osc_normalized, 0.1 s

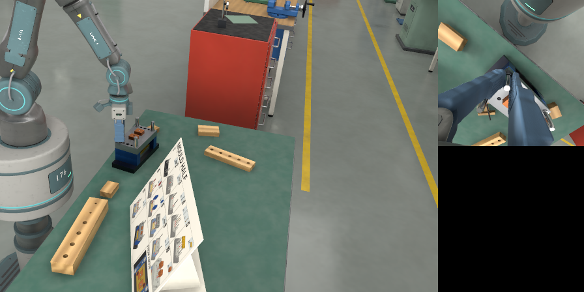R 343 100 110, -1 0 -100, -40 92 0, 12. Base. Camera 906 -1093 924, -14 83 -53, 97 23 11

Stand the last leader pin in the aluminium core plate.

[-0.002, 0.001, 0.000, 0.000, 0.000, 0.000, 0.50, 0.000, 0.000, 0.000]
